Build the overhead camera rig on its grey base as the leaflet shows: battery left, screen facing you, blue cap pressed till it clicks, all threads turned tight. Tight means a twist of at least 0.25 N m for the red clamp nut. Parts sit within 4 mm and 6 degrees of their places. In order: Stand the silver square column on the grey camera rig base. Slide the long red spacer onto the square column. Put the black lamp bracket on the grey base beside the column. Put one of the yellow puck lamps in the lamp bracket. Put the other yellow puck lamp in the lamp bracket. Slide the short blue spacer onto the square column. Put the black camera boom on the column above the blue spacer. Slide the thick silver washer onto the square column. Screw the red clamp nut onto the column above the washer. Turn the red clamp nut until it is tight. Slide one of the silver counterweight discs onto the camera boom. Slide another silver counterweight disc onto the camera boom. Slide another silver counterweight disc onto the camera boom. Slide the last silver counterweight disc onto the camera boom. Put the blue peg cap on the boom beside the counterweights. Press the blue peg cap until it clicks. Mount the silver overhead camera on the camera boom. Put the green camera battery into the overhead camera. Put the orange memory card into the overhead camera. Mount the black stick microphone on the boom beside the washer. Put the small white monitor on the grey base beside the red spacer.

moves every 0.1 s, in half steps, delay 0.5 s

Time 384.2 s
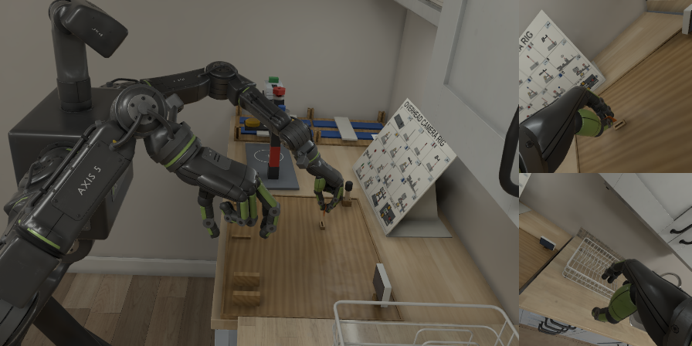C527 R503604407517599499598483494059t515510624i524584625m506584625r490541566l479539560e429608366 L560676548499600499400499502000t515459624i524447625m506446625r491460559l479460553e482608601

L502456533
L505442556
L506440575500498500500
L506438588
L502442591500498500500
L499442591e464482532
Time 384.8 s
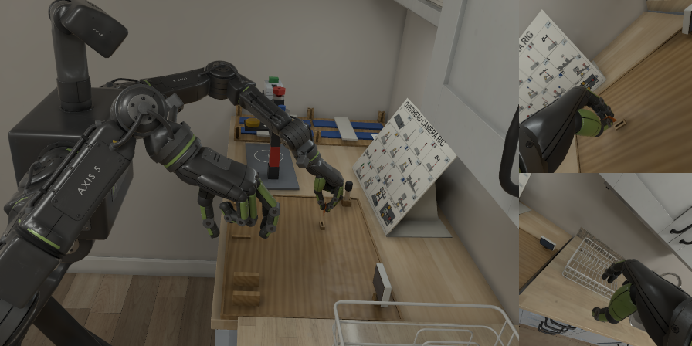C527 R503604406517599499598483494059t515510624i524584625m506584625r490541566l479539560e429609366 L560675550499600500400499502000t515459624i524447625m506446625r490459557l479459552e481607601

L493444590500498500500
L488442590500496500500
L486444591
L483444591500498500500
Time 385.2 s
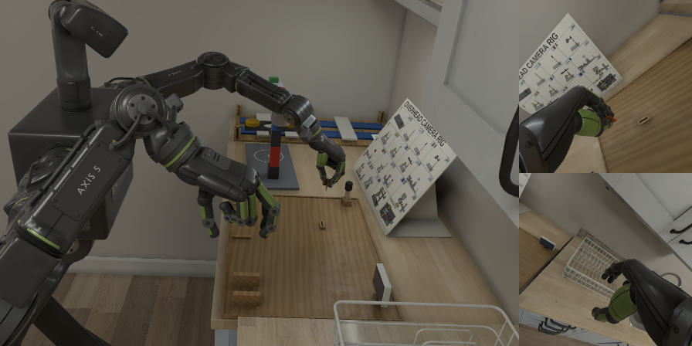C527 R503604407517599499598483494059t515510624i524584625m506584625r490541566l479539560e429609366 L561663564499600499400499501000t515459624i524447625m506446625r490458556l478458551e475603608

L477446590500496500500
L472446590e463490521
L469446588500496500500e464488519
L465446586
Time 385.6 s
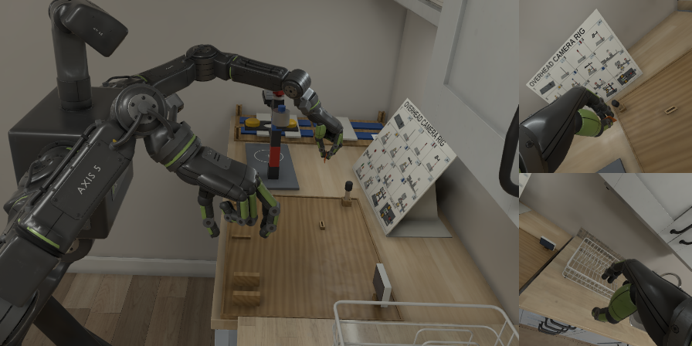C527 R503604407517599499598483494059t515510624i524584625m506584625r490541566l479539560e429608366 L560649586499600499400499498000t515459624i524447625m506446625r490458556l478458551e464600617

L462446584500498500500
L457450584500498500500
L455452585500496500500
L449454582
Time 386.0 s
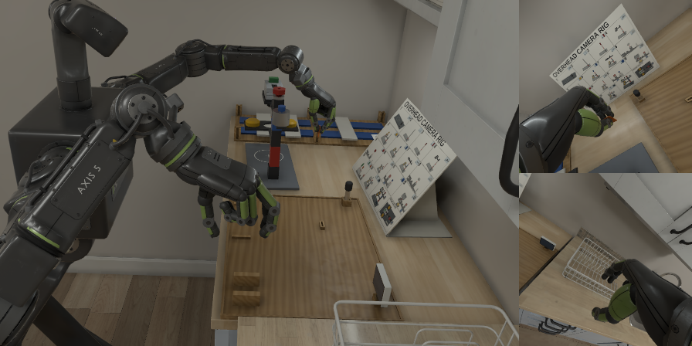C527 R503604407517599499598483494059t515510624i524584625m506584625r490541566l479539560e429608366 L555637606499600499400499496000t515459624i524447625m506446625r490458556l478458551e456599622

L444454579500498500500
L441456577500498500500
L437460575e467494509
L434468568500498500500
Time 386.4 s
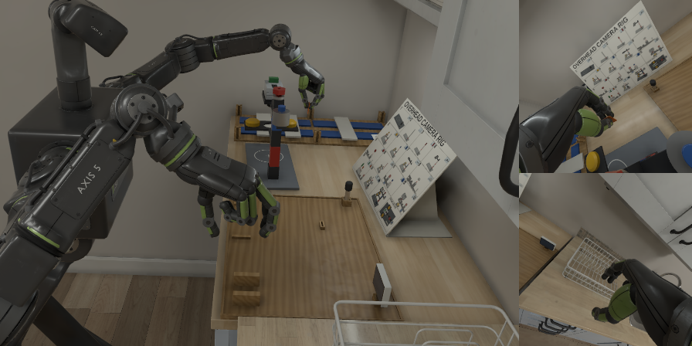C527 R503604407517599499598483494059t515510624i524584625m506584625r490541566l479539560e429608366 L548628622499600499400499495000t515459624i524447625m506446625r490458556l478458551e451598625

L437480559
L454502541
L472518521
L489516508
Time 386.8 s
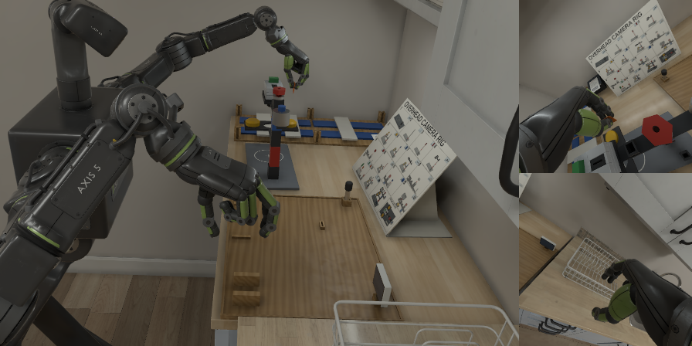C527 R503604407517599499598483494059t515510624i524584625m506584625r490541566l479539560e429608366 L536619640500600498400500493000t515459624i524447625m506446625r490458556l478458551e444598628

L497506501
hold
hold
hold
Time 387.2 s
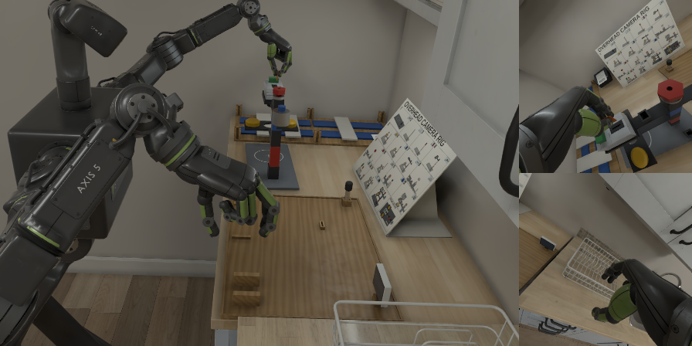C527 R503603407517599499598483494059t515510624i524584625m506584625r490541566l479539560e429608366 L524615653500600498400500492000t515459624i524447625m506446625r490458556l478458551e437600630

hold
L497496496
L498496495
hold
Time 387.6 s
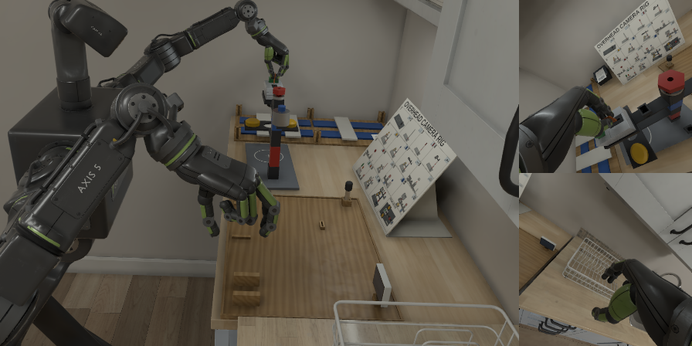C527 R503603407517599499598483494059t515510624i524584625m506584625r490541566l479539560e429608366 L523618654500600498400500492000t515459624i524447625m506446625r490458556l478458551e436601631

hold
hold
L498498499500498500500
L501502498499498502500
L504508497
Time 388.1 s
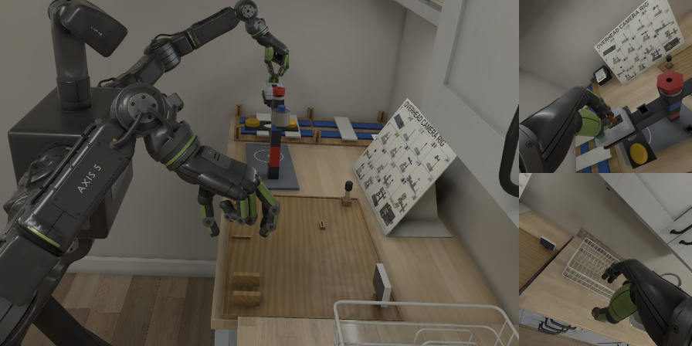C527 R503603407517599499598483494059t515510624i524584625m506584625r490541566l479539560e429608366 L523618653500600498400500492000t515459624i524447625m506446625r490458556l478458551e436601631

L504508497499500502500
L499508497
L497510498
L497510498
L498508499t503483493i497510496m500507497r500499500
L498508499
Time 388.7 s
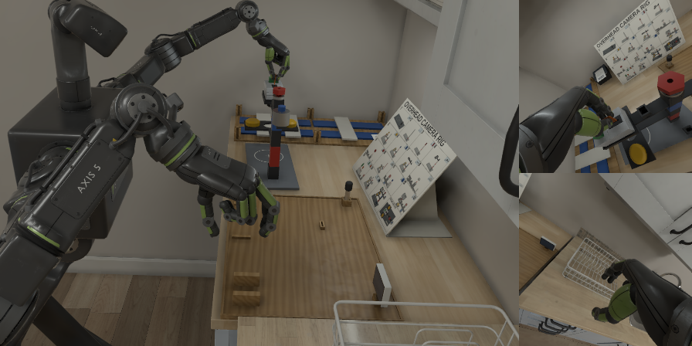C527 R503603407517599499598483494059t515510624i524584625m506584625r490541566l479539560e429608366 L523619653499600497400499491000t515459624i524447625m506446625r490458556l478458551e436601630

L498510499
L498510499
L498508499
L498506499
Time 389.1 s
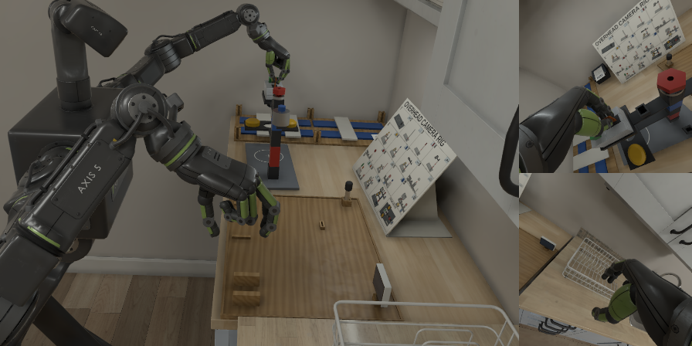C527 R503603407517599499598483494059t515510624i524584625m506584625r490541566l479539560e429608366 L523621653498600497400498491000t515459624i524447625m506446625r490458556l478458551e436602631

hold
L500498500500500500500
hold
hold
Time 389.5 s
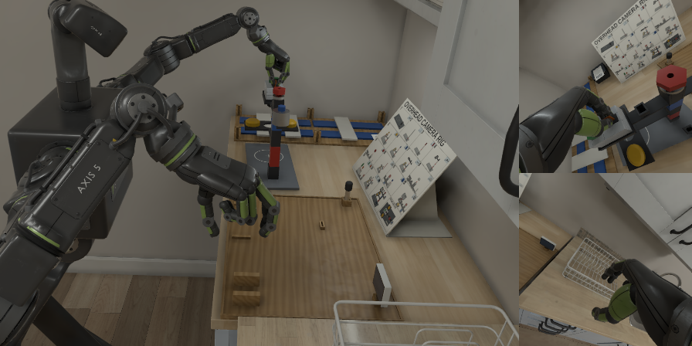C527 R503603407517599499598483494059t515510624i524584625m506584625r490541566l479539560e429608366 L523624653499600497400498491000t515459624i523447625m507446625r490457556l478458551e435603631

hold
hold
hold
Lt502484494i499508497m499505498
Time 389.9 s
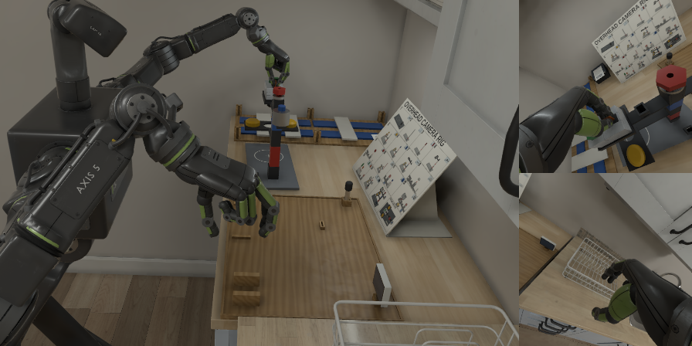C527 R503603407517599499598483494059t515510624i524584625m506584625r490541566l479539560e429608366 L523624653499600497400499491000t515459624i523447625m507446625r490457556l478458551e435603631

L497500496t501493498i499504499m500502499
Lt500501500i500499500m500499500
L498500499t500502500i500497500m500497500
Lt500504500i500494500m500496500
Lt500506500i500494500m500495500r500501502l500501502
Lt500507500i500494500m500497500r500500504l500501503
Lt500506500i501495500r500501504l501503504
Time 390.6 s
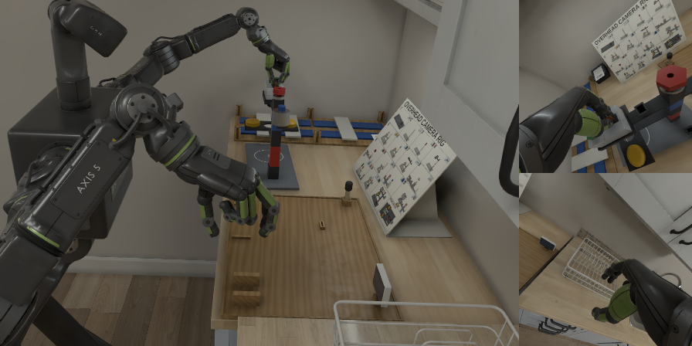C527 R503603407517599499598483494059t515510624i524584625m506584625r490541566l479539560e429608366 L523624653499600497400499491000t515459624i524447625m506446625r490457556l478458551e435603631

L498498499r500503504l501501505
L498478499t500503500r500502504
L499452497t501499500r500501505l500500504
L513440480500496500500t501493498i499502499m500502499r500500502l500500501
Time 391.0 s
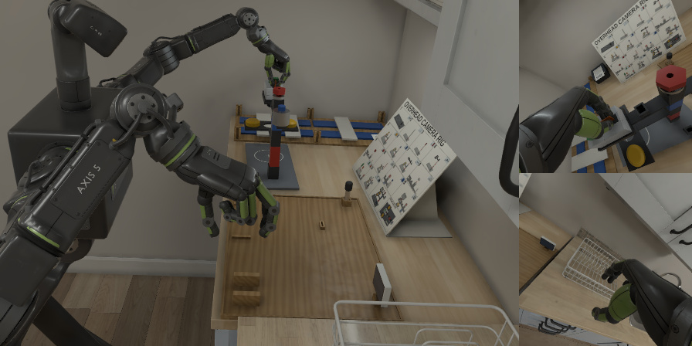C527 R503603407517599499598483494059t515510624i524584625m506584625r490541566l479539560e429608366 L523624653499600497400499491005t515463624i523443625m507442625r490457557l478459552e435603631

L532444456502492501500t501488497i499504499m500504498r500499499l500500498
L549462433502488501500t500494498i499502499m500501499l501500498
L560488421502484501500t500507501i500494501m500492501r500500501l501500500
L562510418502478501500t499518503i501487502m500485502r500500502l500500502
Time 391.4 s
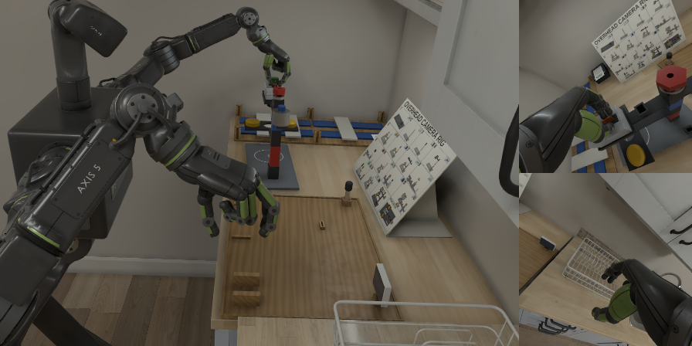C527 R503603407517599499598483494059t515510624i524584625m506584625r490541566l479539560e429608366 L523622653499600497400498491014t515468624i524438625m506440625r490460562l479461557e435603631

L562520418501474498500t499518502i501488501m500486501r500500502e536484481
L560530421501474498500l500500502
L557534422501474498500t500505500i500497500
L557542424500472500500
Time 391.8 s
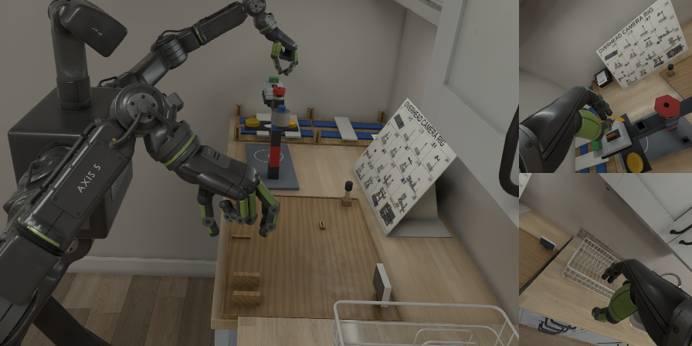C527 R503603407517599499598483494059t515510624i524584625m506584625r490541566l479539560e429608366 L532612643498600497401498484003t516460622i523441624m506442624r490459563l479461557e444596627

L556546426500470500500
L555550427503470499500
L554554429503470499500e565494449
L552558433500470500500
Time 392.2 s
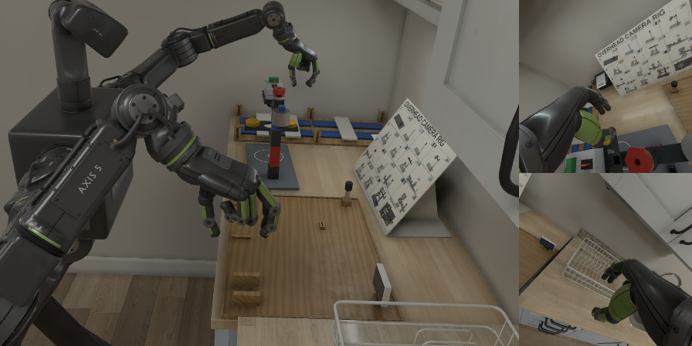C527 R504604407516599499598483494059t515510624i524584625m506584625r490541566l479539560e429608366 L544616628499600498405498468035t515478624i524428625m507427625r490459565l478461559e451594623

L549560433500470500500
L547566437503470499500
L546568439503472499500
L544572442500476500500
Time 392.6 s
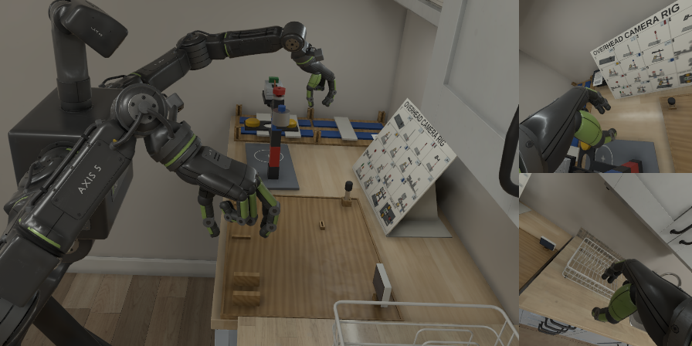C527 R503604407517599499598483494059t515510624i524584625m506584625r490541566l479539560e429608366 L559628609499600499416498446038t515479624i524427626m507427625r490459566l479461560e467593613

L542574446500478500500
L536574452501480498500
L531574458501484498500
L520564472500490500500e526538437
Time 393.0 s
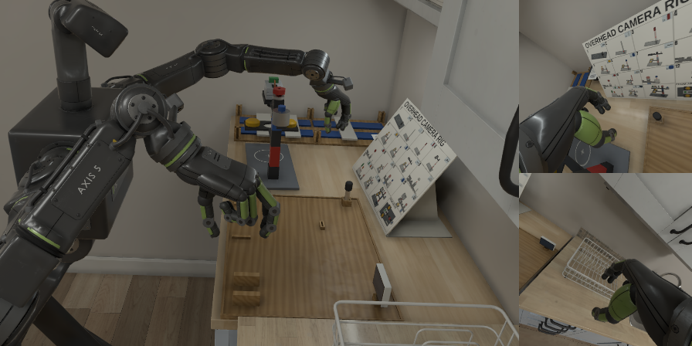C527 R503604407517599499598483494059t515510624i524584625m506584625r490541566l479539560e429608366 L570642595498600500430499428038t515479624i524427626m507427625r490459566l479461560e481596598

L507552488
L498530499
L496512503
hold
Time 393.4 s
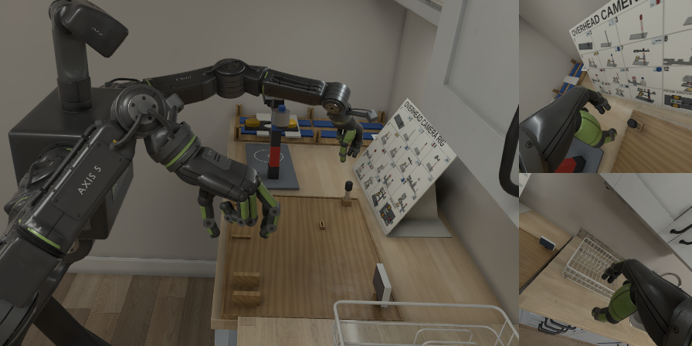C527 R504604407517599499598483494059t515510624i524584625m506584625r490541566l479539560e429608366 L578656585498600500441499419038t515479624i524427626m507427625r490459566l479461560e490604585

L497498501
hold
hold
L498498503
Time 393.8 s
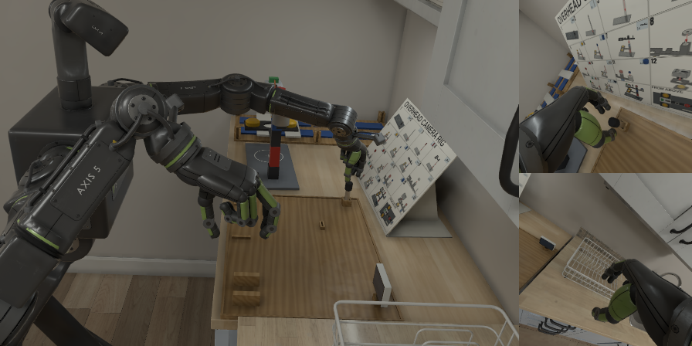C527 R503604406517599499598483494059t515510624i524584625m506584625r490541566l479539560e429608366 L581668581498600500445498416038t515479624i524427626m507427625r490459566l479461560e493610577

L497498505
hold
hold
L494510506502498497500
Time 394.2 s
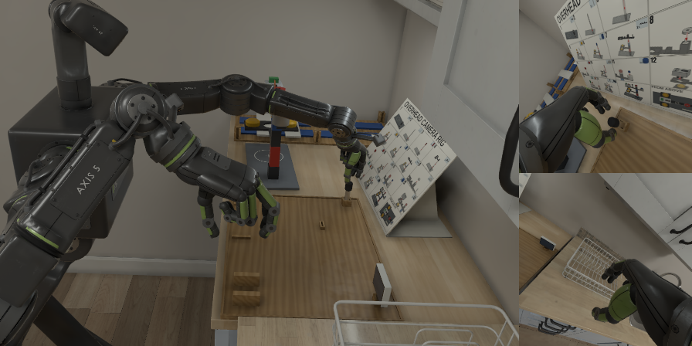C527 R503604407517599499598483494059t515510624i524584625m506584625r490541566l479539560e429608366 L582668580498600500445499416038t515479624i524427626m507427625r490459566l479461560e493610577

L492520509501498494500
L493528508500500496500
L495528504
L495524502
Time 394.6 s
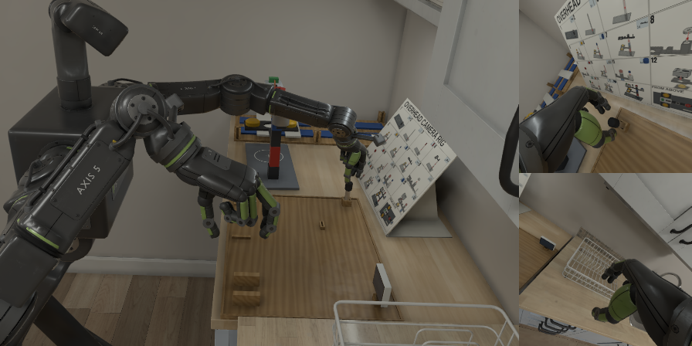C527 R503604407517599499598483494059t515510624i524584625m506584625r490541566l479539560e429608366 L582668581498600500445499417038t515479624i524427626m507427625r490459566l479461560e493610577

L497518501
L497508501
L496502503
L496498503
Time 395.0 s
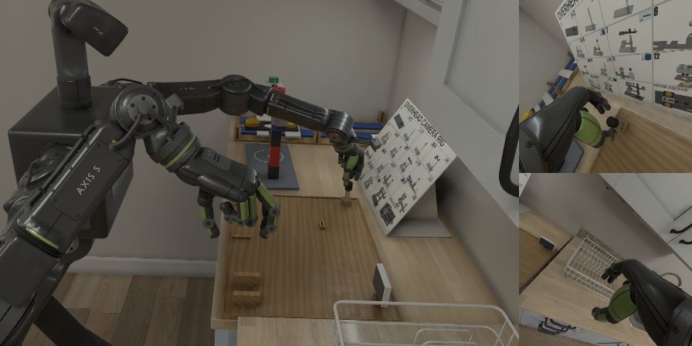C527 R503604407517599499598483494059t515510624i524584625m506584625r490541566l479539560e429608366 L581672582501600500446501416038t515479624i524427626m507427625r490459566l479461560e493612580

Lt500494500i500506500m500504500
hold
Lt500495500i500506500m500504500
Lt500496500i500506500m500504500
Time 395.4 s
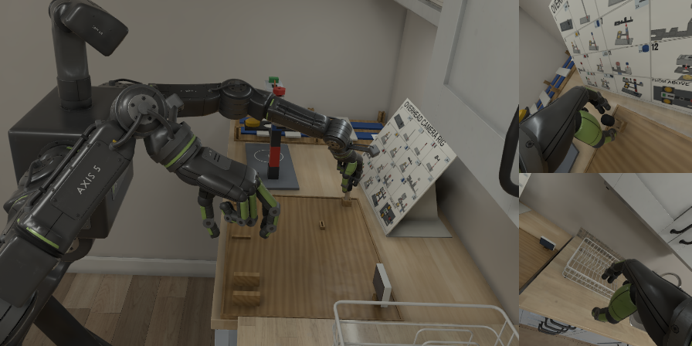C527 R503604406517599499598483494059t515510624i524584625m506584625r490541566l479539560e429608366 L581677582501600500445501416038t515479624i524427626m507427625r490459566l479461560e493614579

Lt500496500i500506500m500504500
Lt500496500i500506500m500504500
Lt500496500i500506500m500504500
Lt500501500i500502499m500504500
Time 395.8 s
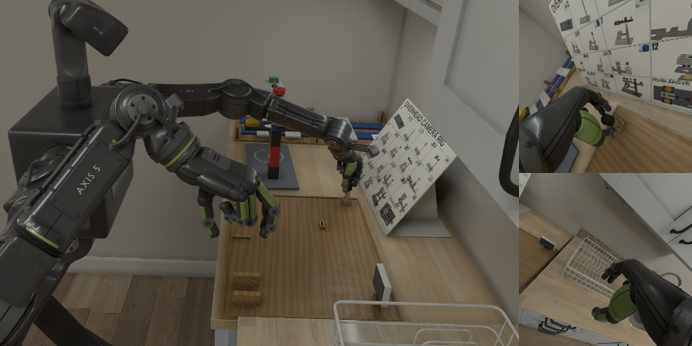C527 R503604407517599499598483494059t515510624i524584625m506584625r490541566l479539560e429608366 L581677582501600500445501416030t515475624i524431626m507430625r490459566l479461560e493614580

Lt500501500m500505500
Lm500505500
Lm500505500
Lt501492498i499502499m500501499l500500499
